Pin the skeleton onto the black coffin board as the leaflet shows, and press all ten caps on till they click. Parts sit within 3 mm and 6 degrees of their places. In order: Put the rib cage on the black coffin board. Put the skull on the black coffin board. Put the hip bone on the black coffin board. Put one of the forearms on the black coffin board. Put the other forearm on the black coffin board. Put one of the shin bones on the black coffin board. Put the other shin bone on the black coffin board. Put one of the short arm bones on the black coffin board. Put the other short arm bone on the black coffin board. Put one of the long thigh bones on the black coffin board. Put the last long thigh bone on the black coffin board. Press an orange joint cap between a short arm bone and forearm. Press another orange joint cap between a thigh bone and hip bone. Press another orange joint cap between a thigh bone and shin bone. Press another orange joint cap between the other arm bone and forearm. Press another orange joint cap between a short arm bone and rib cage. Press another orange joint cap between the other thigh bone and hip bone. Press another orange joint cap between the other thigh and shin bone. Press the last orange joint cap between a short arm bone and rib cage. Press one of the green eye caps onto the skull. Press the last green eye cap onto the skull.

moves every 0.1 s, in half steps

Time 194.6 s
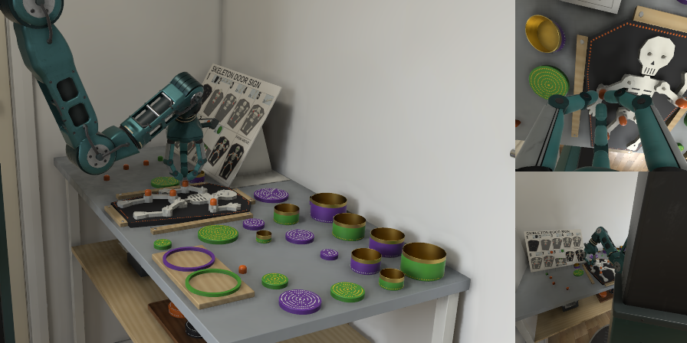C518 R459634660501600500517500401012t500485651i513507651m487507651e413606609

R473494553t500497501i502501501m498501501
R460500574t500497501i502501501m497501501
R453500585i502501501m498501501
R448500591
R448500595
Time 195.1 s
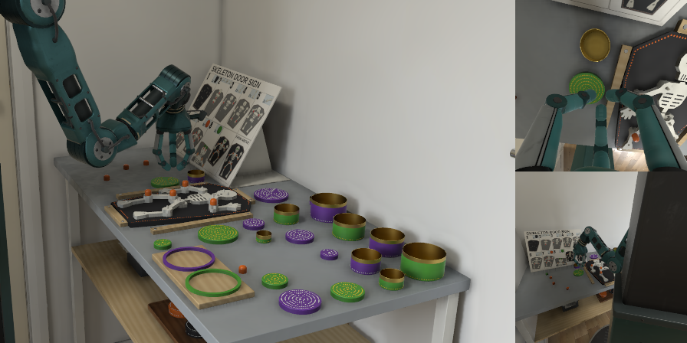C518 R448633679501600500517499401019t500482652i515509652m485509652e412604617

R448500595
R448500595
R448500593
R448500593
R448498593
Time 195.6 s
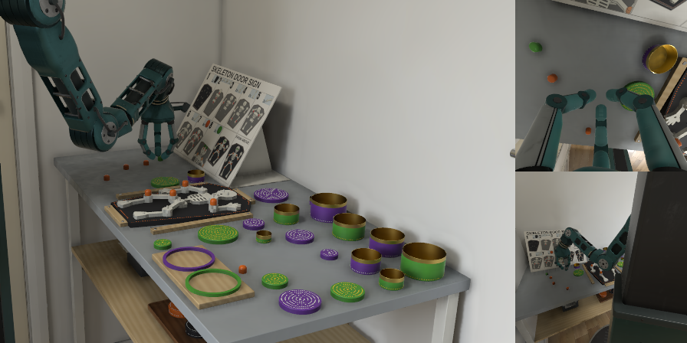C518 R435633703500600499517499401019t500482652i515509652m485509652e410599631

R450500591
R455512578
R464522564
R478524540
R490520519
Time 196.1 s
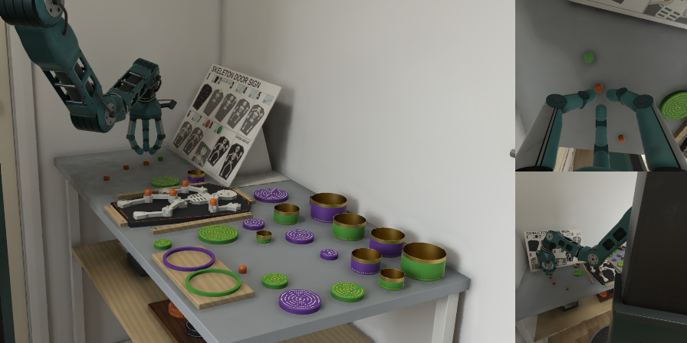C518 R424636722501600499517499401019t500482652i515509652m485509652e407592643

R497516506
R500510500
R500506500
hold
hold
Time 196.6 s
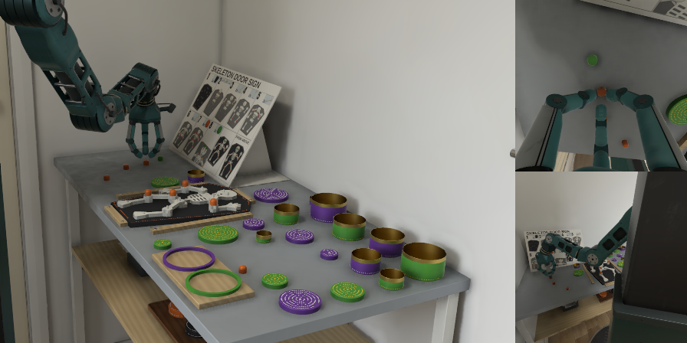C518 R424639723501600500517500401019t500482652i515509652m485509652e407592643

hold
R502512498
R504524498
R504526500
R502522500
R500516500
